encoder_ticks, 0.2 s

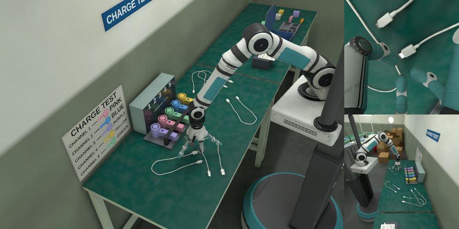R joints -46 50 98 0 31 77, 436 396 45, 0 0 -100, 86 -51 0, 26, tips 0 -21 133, 111 -36 131, 13 17 133, -13 17 133, -112 -36 130. Torso joints 759. Base. Camera -248 1257 1218, 53 -54 -65, -75 -65 -7
1520,2620,3162,2048,2406,2925,26,0,-21,133,111,-36,131,13,17,133,-13,17,133,-112,-36,130,759,0,0,2048

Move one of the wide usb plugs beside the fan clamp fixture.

1520,2650,3136,2048,2403,2931,26,0,-21,133,114,-37,128,12,17,132,-12,17,132,-114,-37,128,759,0,0,2048
